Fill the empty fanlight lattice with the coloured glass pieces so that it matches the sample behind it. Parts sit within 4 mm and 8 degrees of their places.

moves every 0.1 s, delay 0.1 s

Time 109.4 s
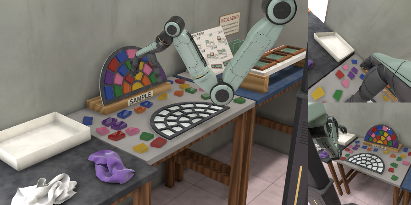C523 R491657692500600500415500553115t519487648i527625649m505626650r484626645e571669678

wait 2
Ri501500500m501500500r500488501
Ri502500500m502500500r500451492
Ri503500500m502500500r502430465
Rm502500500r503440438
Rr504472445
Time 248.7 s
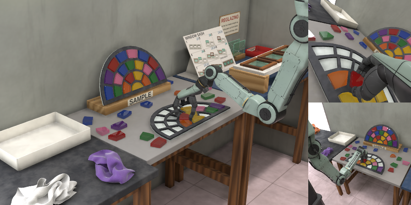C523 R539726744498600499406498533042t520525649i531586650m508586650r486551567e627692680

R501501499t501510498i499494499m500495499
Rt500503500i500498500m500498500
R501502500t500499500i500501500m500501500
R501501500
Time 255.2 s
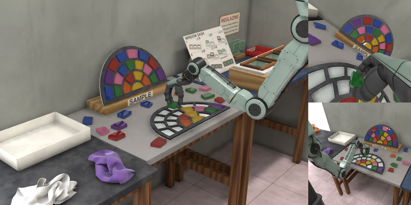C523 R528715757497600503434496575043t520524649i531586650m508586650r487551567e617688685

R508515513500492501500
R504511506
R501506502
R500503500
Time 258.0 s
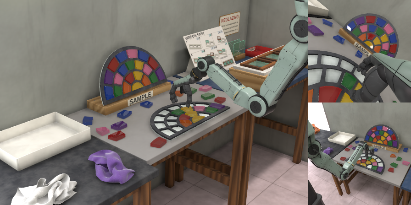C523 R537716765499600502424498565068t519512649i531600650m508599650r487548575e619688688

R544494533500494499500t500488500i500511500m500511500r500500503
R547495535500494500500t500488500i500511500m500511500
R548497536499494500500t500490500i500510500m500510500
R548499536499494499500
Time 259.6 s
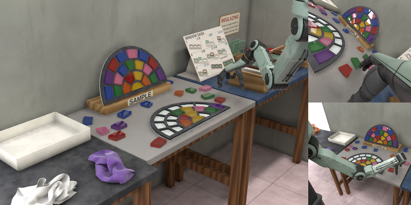C523 R608715817500600499407500538106t519493649i531619650m508618650r487548579e643671725

hold
hold
B502500500
B508500500
B516500500
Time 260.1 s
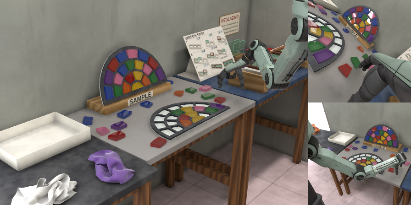C523 R608715817500600500407500538106t519493649i531619650m508618650r487548579e643671726

B525500500
B533500500
B540500500
B546500500
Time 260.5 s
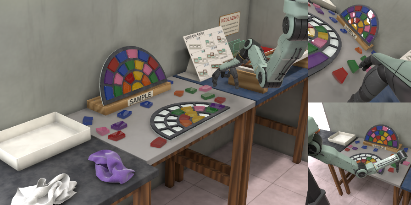C523 R599715822500600500408500538106t519493649i531619650m508618650r487548579e634671731

B551500500
B555500500
B559500500
B561500500
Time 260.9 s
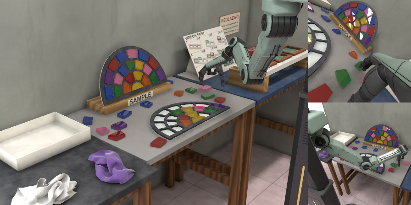C523 R581715834500600500407500538106t519493649i531619650m508618650r487548579e616671743

B561500499
B560500499
B558500500
B555500500
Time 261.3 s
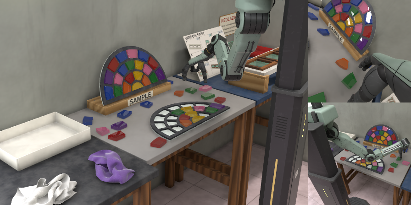C523 R555715850500600500408500538106t519493649i531619650m508618650r487548579e587671760

B551500500
B546500500
B539500500
B531500500
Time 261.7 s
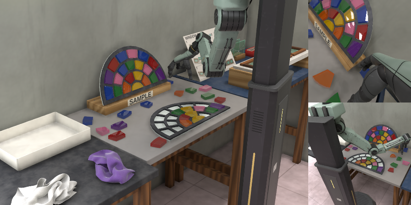C523 R538715860501600500408501538106t519493649i531619650m508618650r487548579e573671769

B523500500
B516500500
hold
hold
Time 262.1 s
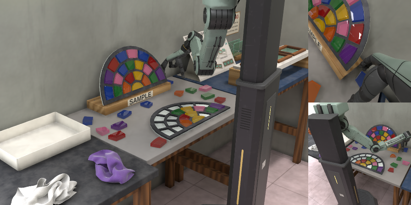C523 R529715866501600500408501538106t519493649i531619650m508618650r487548579e564671775

hold
hold
hold
R499501500
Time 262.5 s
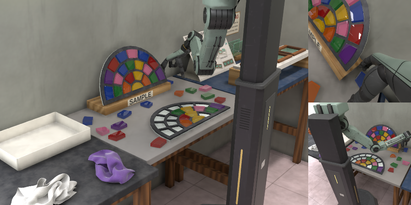C523 R529714866500600500408500538106t519493649i531619650m508618650r487548579e564671775

hold
hold
hold
hold
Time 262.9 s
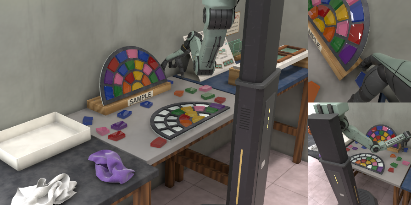C523 R529715866500600500408500538106t519493649i531619650m508618650r487548579e564671775

R497501508
R493502516
R491505522
R489508526
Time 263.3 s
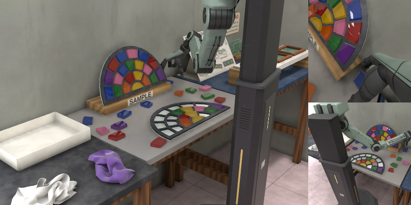C523 R527715869500600499408501538106t519493649i531619650m508618650r487548579e563668778

R490509523
R493510516
R496509508
R499506503
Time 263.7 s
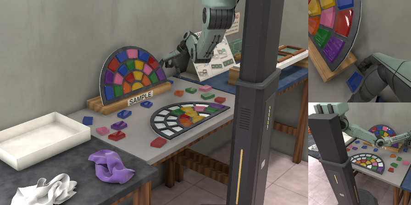C523 R524720879500600499408501538106t519493649i531619650m508618650r487548579e561658787

R500503501
hold
hold
hold
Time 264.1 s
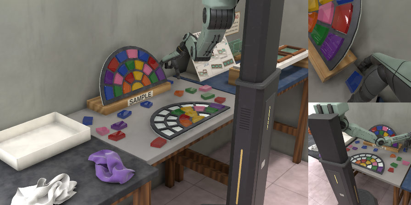C523 R523721880500600500408500538106t519493649i531619650m508618650r487548579e561657788

R501512499
R502523499501501500500
R501520500
R500511500
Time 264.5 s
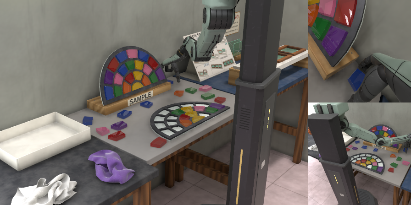C523 R524728880500600500408500539106t519493649i531619650m508618650r487548579e561657788

hold
hold
hold
hold
Rt500501500m500499500
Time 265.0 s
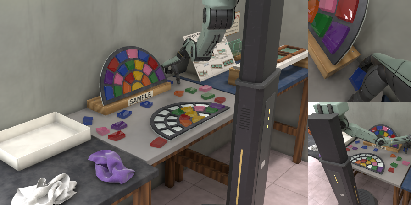C523 R524729880500600500408500539106t519494649i531619650m508618650r487548579e561657788

R500500500t500504500i500496500m500495500
Rt500507500i500493500m500492500
R500500500t500510500i500491500m500490500
Rt500510500i500490500m500489500
Rt500510500i500490500m500489500
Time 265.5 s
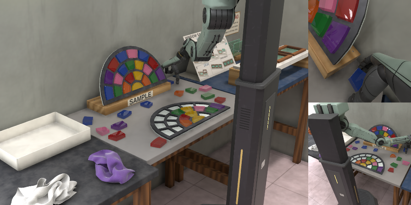C523 R524729880500600500408500539088t519503649i531610650m508609650r487548579e561657788

Rt500510500i500491500m500488500
Rt500509500i500491500m500495500
Rt500508500i500492500m500495500
Rt500499499i500501499m500498499
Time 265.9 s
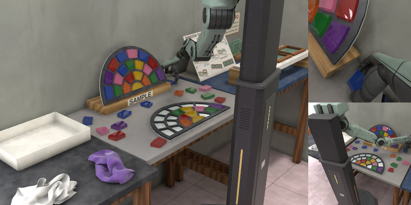C523 R524729880500600500408500539069t519511649i531600651m508599650r487548579e561657788

Rt501504500i500500499m500495499r500500499
Rt501511499i500497499m500494498r500500496
Rt501514500i500495500m500494499
Rt501515499i499493500m499491499r500500496
Ri499492500m499490499r500500497
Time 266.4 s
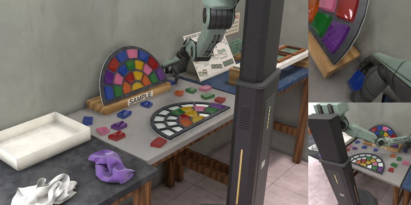C523 R524729880500600500408500539068t520512649i531599650m509598650r487548576e561657788

Rr500500497
Rt500515499r500501497
R500499500i500494500r500501497
R500495500
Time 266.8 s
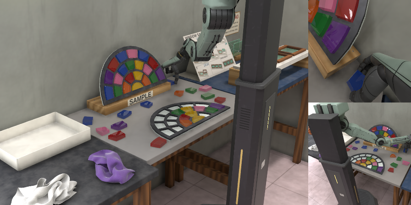C523 R524729880500600500408500539067t520512649i530598650m508597650r487549572e561657788

R500491500r500501497
R500485500
R500479499
R500477500r500502499
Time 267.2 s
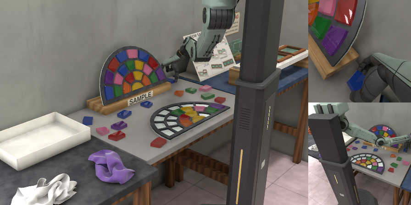C523 R524726880500600501408500539067t519512649i531598650m508597650r487550569e561658788

R500479500
R500483500499500501500
R500488500
R501493500
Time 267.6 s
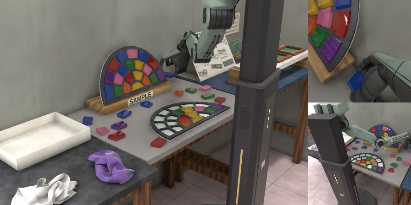C523 R524717880500600500408500539067t519512649i531598650m508597650r487552568e561658787

R500496500
hold
hold
hold
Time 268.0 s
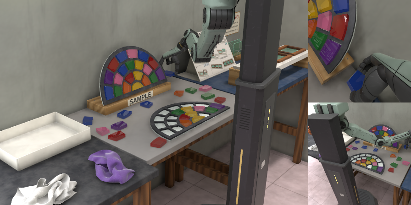C523 R524715880499600500408500539067t519512649i531598650m508597650r487552568e561658787

B497500500
B490500500
B479500500
B468500500
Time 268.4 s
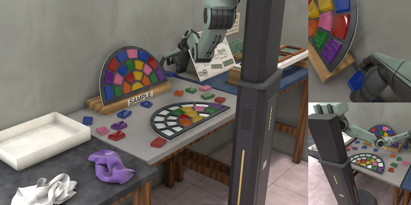C523 R526715879500600500408500539067t519512649i531598650m508597650r487552568e563658786

B459500500
B452500500
B447500500
B444500500
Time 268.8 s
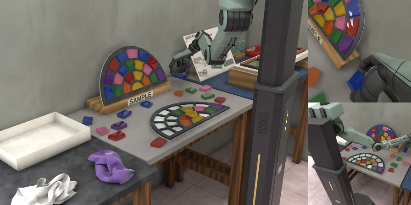C523 R542715869500600500408500539067t519512649i531598650m508597650r487552568e577658777

B443500500
B445500500
B449500500
B455500500
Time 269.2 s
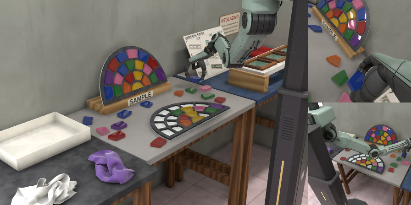C523 R564715855499600500408499539067t519512649i531598650m508597650r487552568e598658764

B463500500
B472500500
B483500500
hold
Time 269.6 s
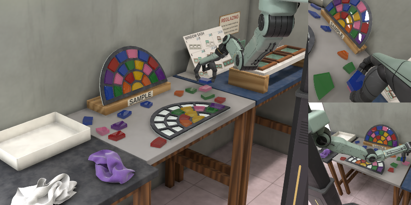C523 R577715847499600500408499539067t519512649i531598650m508597650r487552568e614658755

hold
hold
hold
hold
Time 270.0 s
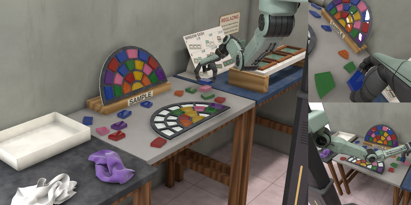C523 R576715848500600500408500539067t519512649i531598650m508597650r487552568e614658755

R497498492500497500500
R491499483500493500500
R485500472501488499500
R482499463501484499500
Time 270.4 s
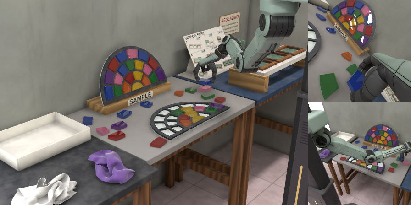C523 R574715843500600500405500532067t519512649i531598650m508597650r487552568e613660753

R477498453501480499500
R473498445501477499500
R471500442500475500500
R471502442500475500500
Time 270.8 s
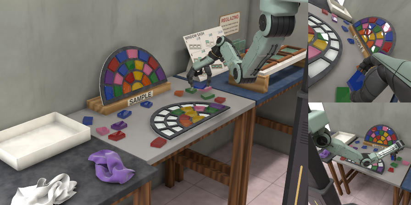C523 R563714821501600504400501501067t519512649i531598650m508597650r487552568e609670742

R471504442501475500500
R473506444500475499500
R477508453500479499500
R482510464500484500500
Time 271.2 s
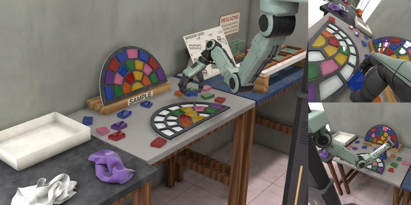C523 R551716797500600506407502464067t519512649i531598650m508597650r487552568e604678731

R488511475499489501500
R493509486499494501500
R497507493499497500500
R499505497
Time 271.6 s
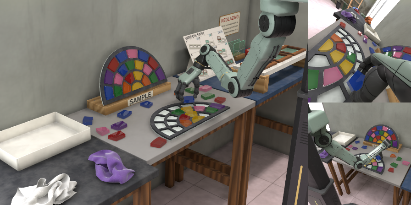C523 R546720788499600507412502452067t519512649i531598650m508597650r487552568e601681726

hold
hold
hold
R500505501
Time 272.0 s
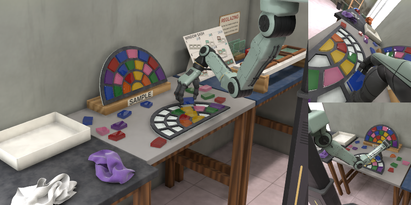C523 R545721788499600506413502451067t519512649i531598650m508597650r487552568e601681725

R500511501499501500500
R500510501
R500506500
R501502499498500499500
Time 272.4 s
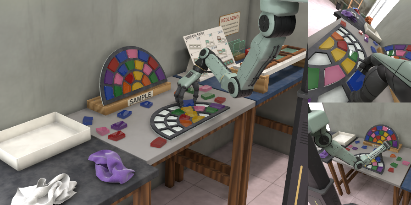C523 R545725788499600505412501452067t519512649i531598650m508597650r487552568e601681725

R501500498496500499500
R500500500495500499500
R500500501495500498500
R500499501496500499500
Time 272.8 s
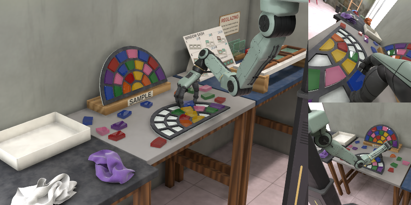C523 R546726787500600499412500452067t519512649i531598650m508597650r487552568e601680727

hold
hold
R499501500t500511499i499495499m501494499
Rt500504500i500498500m500498500
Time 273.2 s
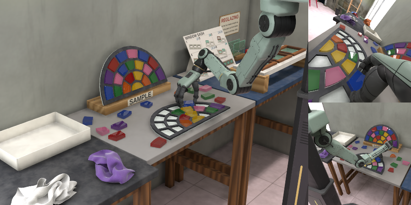C523 R546726788501600496412499452067t519512649i531598650m508597650r487552568e600679729

R500501499t500499500i500501500m499500500
R500499499m499501500
R500495499i500501500m500501500
R500490499t500499500i500502500m500502500
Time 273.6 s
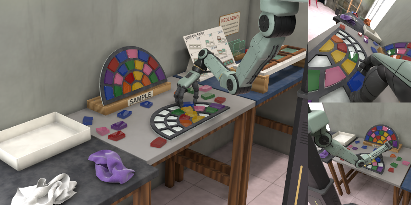C523 R545726787501600496412499452069t519510649i531599650m507598650r487552568e600679729

R500486500t500496500i500505500m500507500r500498505
R501483501t500495500i500506500m500508500r500499506
R504479507500504500500i500505500r500499506
R507477515500509500500r500499506
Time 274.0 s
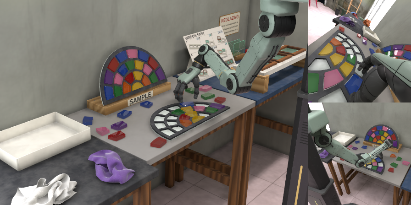C523 R546719788501600497412499453079t519507649i531604650m508605650r487551573e600678730

R512479528500515500500r500498505
R518484539501521500500r500498504
R522489546501525500500
R523492550501527500500r500500501
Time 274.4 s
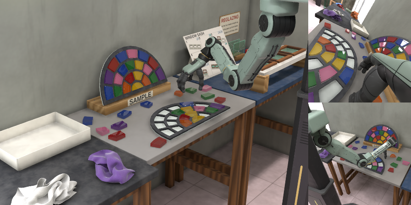C523 R552711801500600497403499477082t519506649i531606650m508606650r487548579e603676734

R524495552501528500500t500501500r500500501
R524498552501529500500
R525502552502529499500
R524505552502528499500
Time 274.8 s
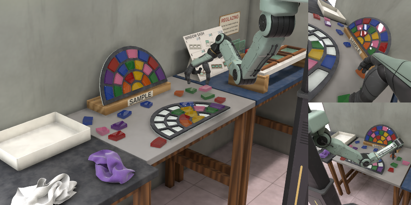C523 R563709824499600497402500521081t519506649i531606650m508606650r487548580e609671741

R523509551502528499500
R523512550502528499500
R519515541503523499500
R515517531503517499500
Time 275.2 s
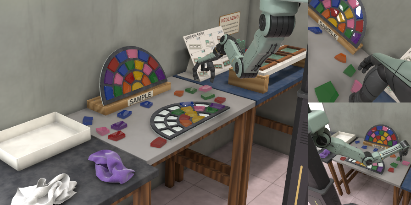C523 R574713846499600498419501559081t519506649i531606650m508606650r487548580e612665748

R509516519502511499500
R504514511502506500500
R501510504502503500500
R500506501
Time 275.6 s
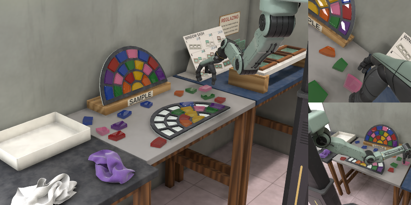C523 R578720854499600500429500570081t519506649i531606650m508606650r487548580e613662751

hold
R500501499
hold
hold
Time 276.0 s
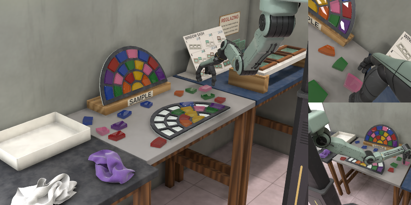C523 R578721854500600500429500570081t519506649i531606650m508606650r487548580e612662751

R499512500t500501500i500499500m500498500
R499523500t500505500i500495500m500495500
R500520500t500508500i500492500m500492500
R500511500500500500500t500511500i500490500m500490500
